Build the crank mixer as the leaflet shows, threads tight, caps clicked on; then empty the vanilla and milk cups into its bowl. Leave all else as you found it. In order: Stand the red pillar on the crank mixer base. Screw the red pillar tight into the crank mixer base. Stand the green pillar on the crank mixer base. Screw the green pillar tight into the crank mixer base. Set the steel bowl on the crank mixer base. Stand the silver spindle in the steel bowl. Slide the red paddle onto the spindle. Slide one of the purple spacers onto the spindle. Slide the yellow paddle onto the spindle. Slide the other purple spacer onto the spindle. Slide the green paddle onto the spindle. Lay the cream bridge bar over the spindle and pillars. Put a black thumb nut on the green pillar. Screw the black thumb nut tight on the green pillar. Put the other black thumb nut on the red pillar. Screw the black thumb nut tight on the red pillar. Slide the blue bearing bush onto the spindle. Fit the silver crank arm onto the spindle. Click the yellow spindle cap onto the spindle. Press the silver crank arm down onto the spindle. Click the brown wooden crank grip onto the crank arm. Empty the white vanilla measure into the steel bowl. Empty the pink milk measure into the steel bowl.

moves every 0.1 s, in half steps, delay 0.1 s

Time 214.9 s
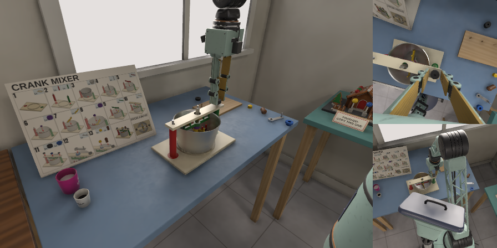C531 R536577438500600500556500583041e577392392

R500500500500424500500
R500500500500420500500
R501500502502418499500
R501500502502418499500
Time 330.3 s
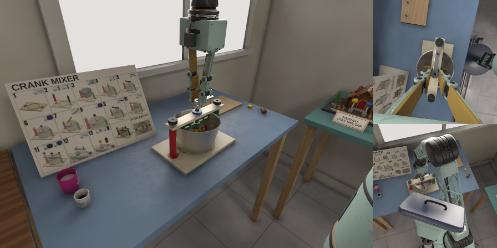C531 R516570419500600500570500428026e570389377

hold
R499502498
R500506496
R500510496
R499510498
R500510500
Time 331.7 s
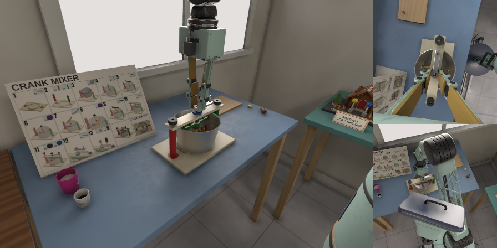C531 R515576418500600500570500428026e566392379

R500512500
R500500500
hold
hold
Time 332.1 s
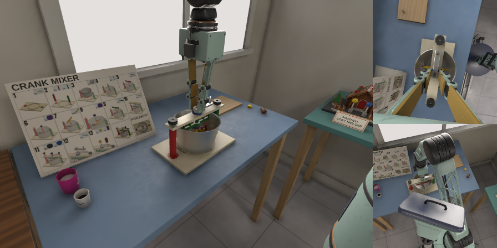C531 R515577418500600500570500428026e565392380

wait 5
R500502500
R500506500
R500510500
R500512500
R500516500
R500518500
hold
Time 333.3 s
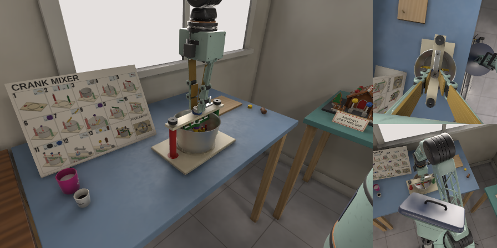C531 R515577418500600500570500428027e565392380

hold
R500500500
hold
hold
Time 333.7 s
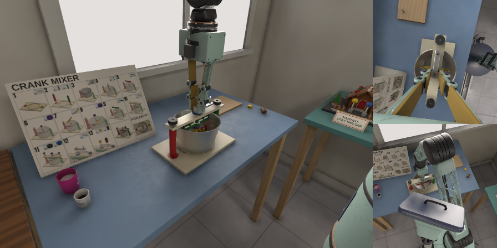C531 R515577418500600500570500428026e565392380

hold
hold
R498500501500500500511
hold
R500500500
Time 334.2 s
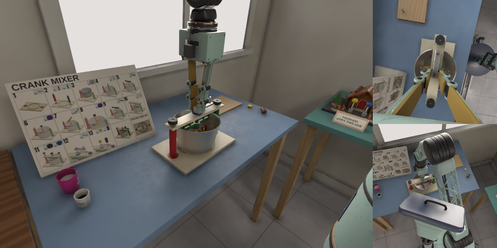C531 R515577418500600500570500428034e565393380

hold
hold
hold
R500484500
R501466502
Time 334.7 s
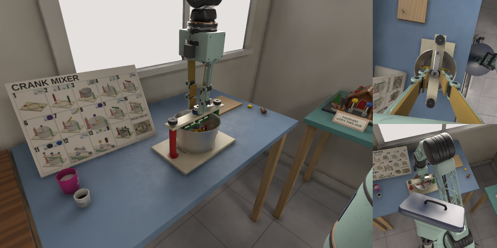C531 R515577418500600500570500428038e566392379

R505454504
R510456512500502500500
R532464534499506498500
R552474559499510498518
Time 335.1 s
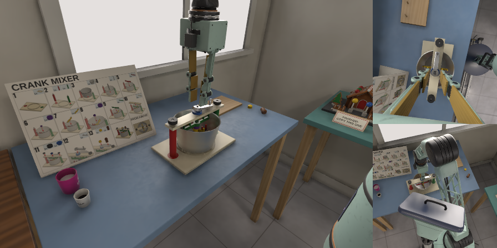C531 R516569419500600500569501428038e571388377

R569486582500516500500
R578496592500520500500
R584506598501524497500
R584512598501526497500
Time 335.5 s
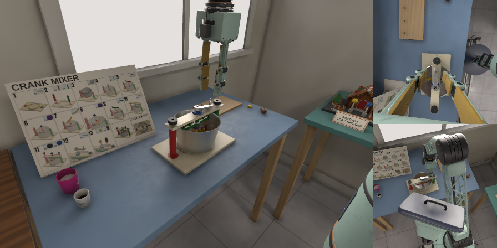C531 R532565438499600499559500420056e583387387

R583514596503526498500
R586518597503524498500
R583522596502524496500
R583526596504524495500
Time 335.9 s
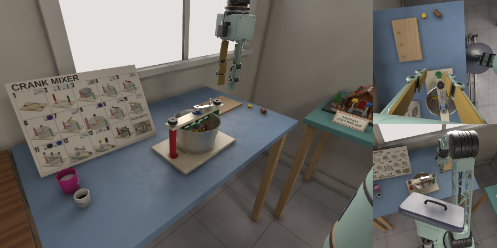C531 R550568458498600498543499410056e591391400

R583530596505526497500
R582534595505526497500
R582540595505524497500
R581544593504524495500
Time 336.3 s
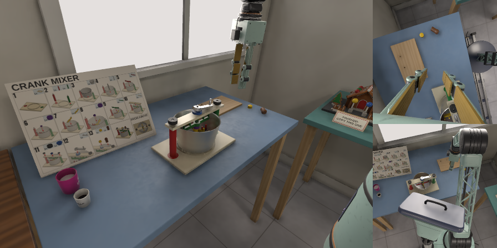C531 R568575478499600498526498403056e599398415

R578548592505526497500
R574556590505526497500
R573566584505524497500
R566574577505522497500
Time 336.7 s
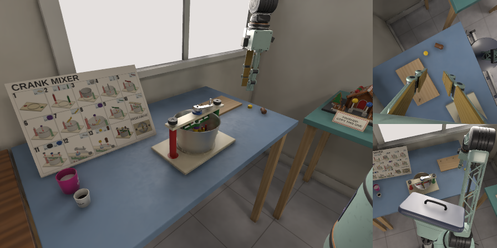C531 R584585497499600498508498400056e606409432

R549576559505518497500
R532572539505512497500
R517558520
R507542507504502500500
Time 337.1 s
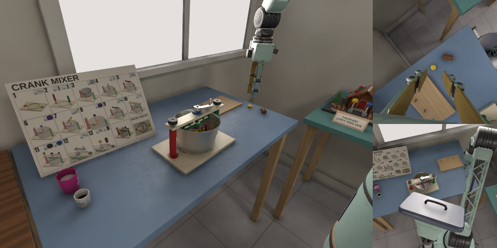C531 R593599507499600498497498400056e609418442

R500524500
R498514501
R498508501
R500504500502500499500
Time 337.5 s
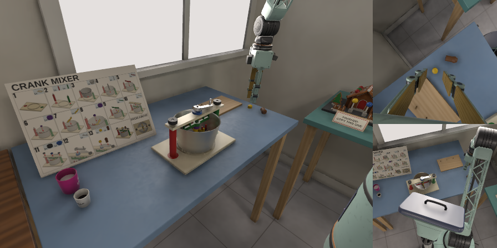C531 R594605509499600499496499400056e609422446

hold
hold
R502518499
R502534499
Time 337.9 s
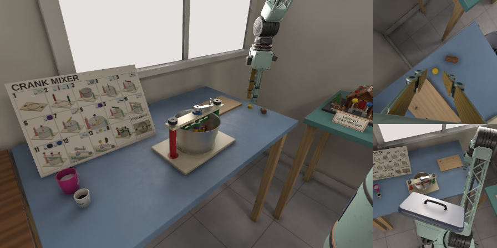C531 R594606509500600500496500400056e609423446

R502542499
R502534499
R500524500
R498516501
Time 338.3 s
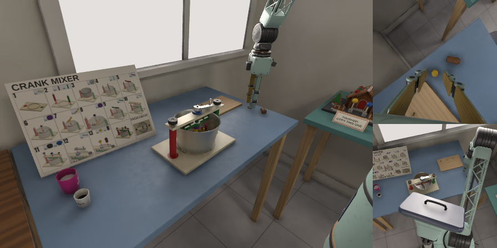C531 R595614508500600500496500400056e608428450

hold
R500500500
hold
R500500500500500500460
R500500500500500500460
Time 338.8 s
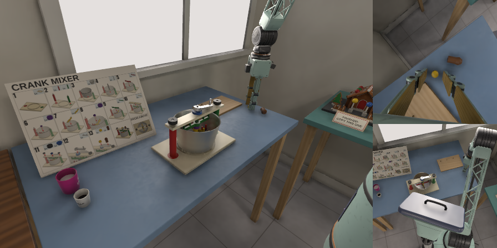C531 R594615508500600500496500400056e608428451

R500502500500500500460
R500502500500500500463
hold
hold
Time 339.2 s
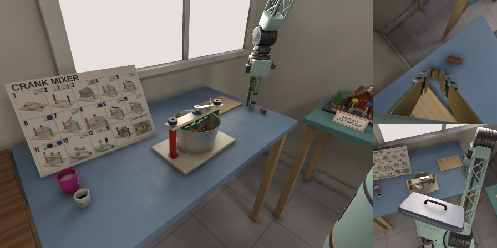C531 R594615508500600500496500400023e608429451

hold
hold
R499476498
R496448493500498500500
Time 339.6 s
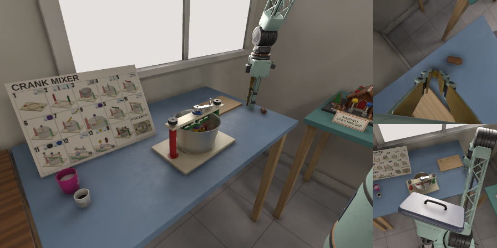C531 R594614508500600500496500400022e608427450

R484418479500492500500
R467408464499488498500
R451406446499482498500
R441414434497478499500
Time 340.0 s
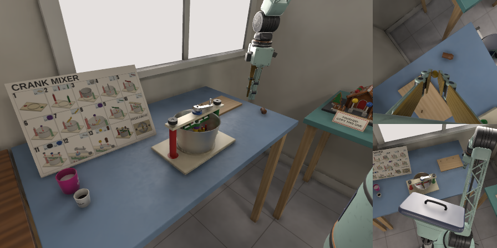C531 R590598503500600501502501400022e607417440

R433426422496476500500
R428434418496476500500
R426442414496476500500
R424448411496476500500
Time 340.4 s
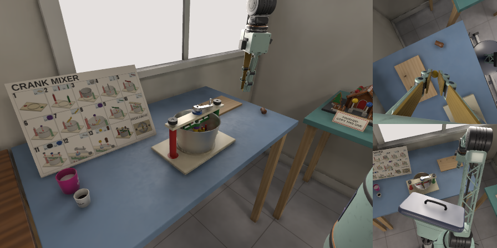C531 R575582487500600502520502402022e601403423

R421456410496476500500
R419460407496476500500
R419462407494476502500
R419466407495476503500
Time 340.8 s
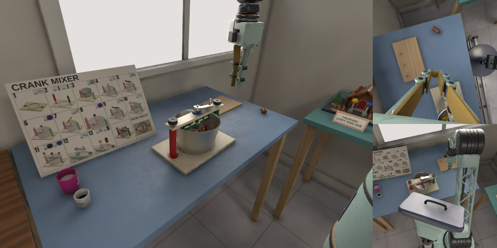C531 R556571465501600502539502408022e591392402

R418472405495476503500
R415474405497476502500
R415478405496476500500
R417482404494474502500
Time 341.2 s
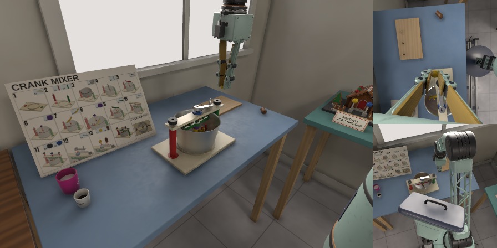C531 R539565445501600502554501416022e584387388

R417490404495474503500
R418496405495478503500
R424504415495482503500
R437512428495488503500
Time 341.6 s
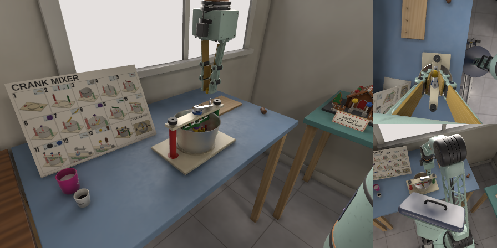C531 R522564426501600502567501426022e576386377

R457522452495494503500
R476526473
R490522492497498502500
R496514498
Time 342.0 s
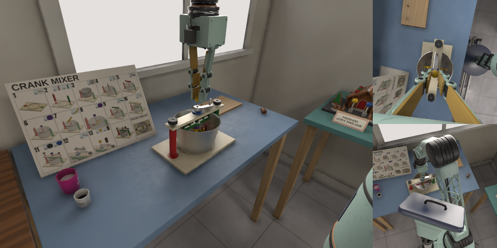C531 R516568419501600500569500428022e570388376

R500508500
hold
hold
hold
R500502500
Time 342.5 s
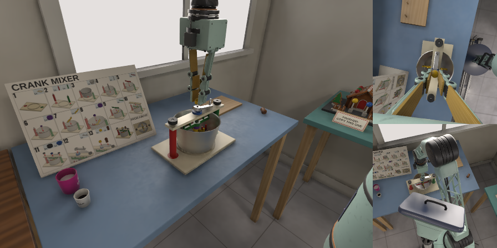C531 R516569419500600500570500428022e570389376

R500504500
R499508498
R499510498
R500512500
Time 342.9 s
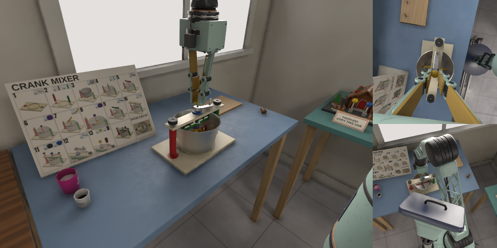C531 R516571418500600500570500428022e569389377

R500510500
R500510500
R500512500
R501510502
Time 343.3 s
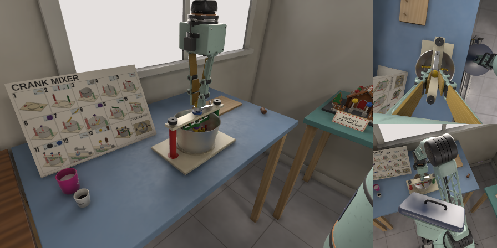C531 R516573418500600500570500428022e568390378

hold
R500500500
hold
hold
hold
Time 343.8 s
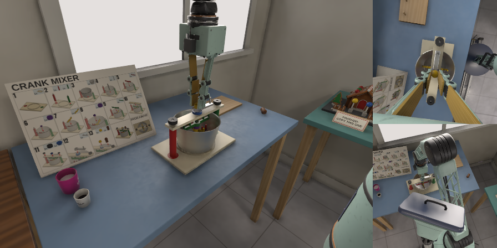C531 R516573418500600500570500428022e567391378

hold
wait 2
R500504500
R500508500
R500512500
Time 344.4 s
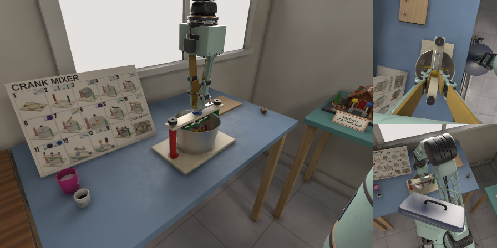C531 R516573418500600500570500428022e567391378

R500516500
R501520502
R501524502
R500524500
hold
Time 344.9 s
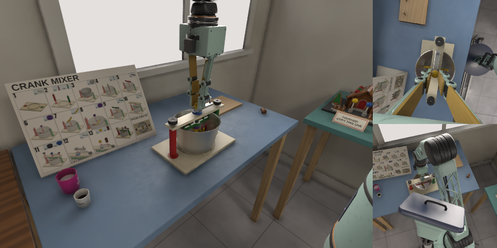C531 R516574418500600500570500428023e567391379

hold
hold
R498500501
hold
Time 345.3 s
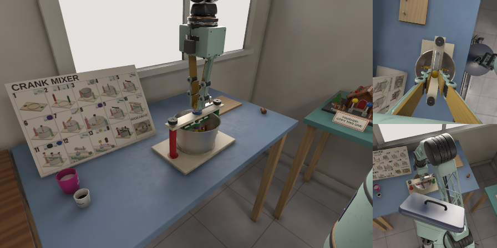C531 R516574418500600500570500428022e567391379

R500502500
hold
hold
R500500500
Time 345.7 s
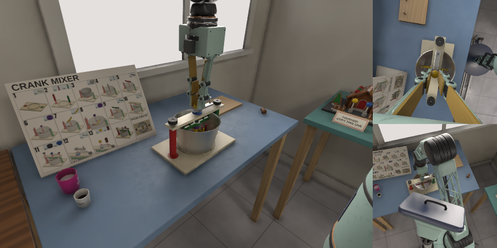C531 R515574419500600500570500428022e567391379

hold
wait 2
R500500500500500500512
hold
hold
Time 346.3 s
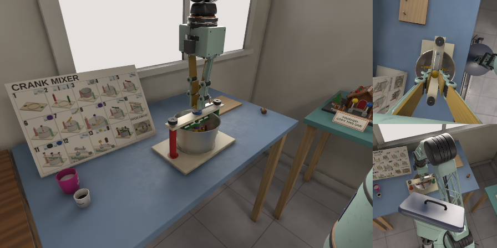C531 R515574418500600500570500428027e567391379

hold
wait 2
R500494500
R502488499
R503484501500502500500
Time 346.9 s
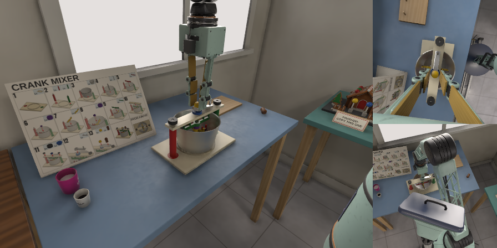C531 R515573419500600500570500428034e568390378

R503486501
R501494502500504500500
R501502502
R501504502500502500500
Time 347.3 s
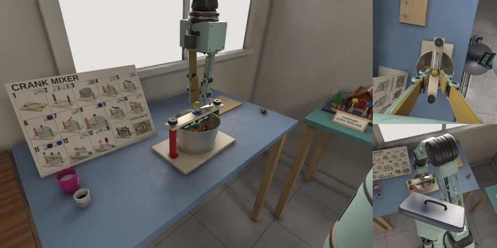C531 R516571419500600500568500427034e569389377

hold
hold
R500502500500500500466
hold
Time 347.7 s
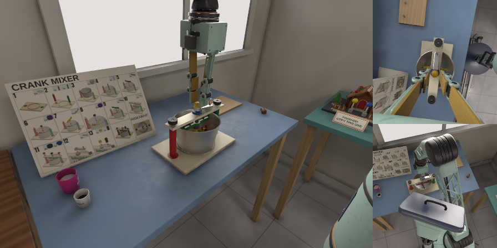C531 R516571419500600500568500426034e569390377

R500500500
hold
hold
hold
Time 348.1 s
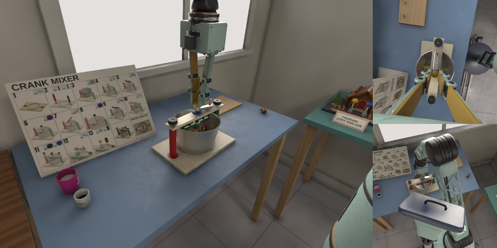C531 R516571419500600500568500426023e569390377

R500502500
R500506500
R500510500
R500512500
R500516500
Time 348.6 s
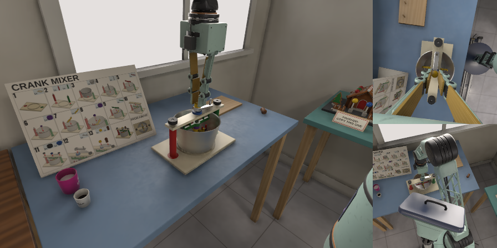C531 R516572419500600500568500426023e569390378

R500518500
R502520499
R503524501
R503526501
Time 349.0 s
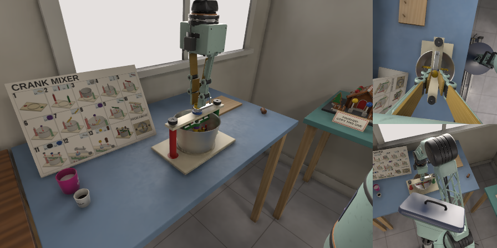C531 R516572419500600501568501426023e568390378

R502530499
R502534499
R502534499
R502534499
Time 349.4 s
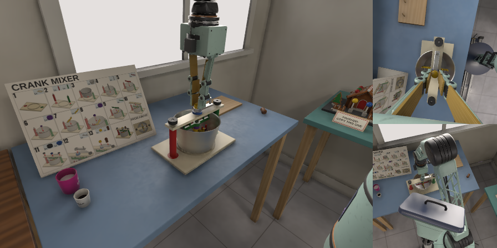C531 R516574419500600501568501426023e567391379

R502534499
R502532499
R498502501500500500500
R500500500
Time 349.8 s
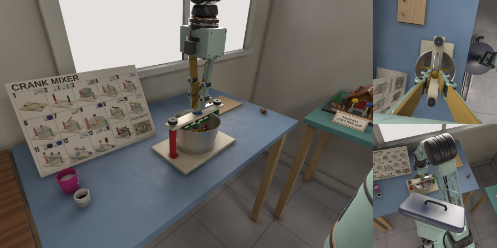C531 R516575419500600500568501426022e567391379

hold
hold
hold
hold
R500502500500500500512
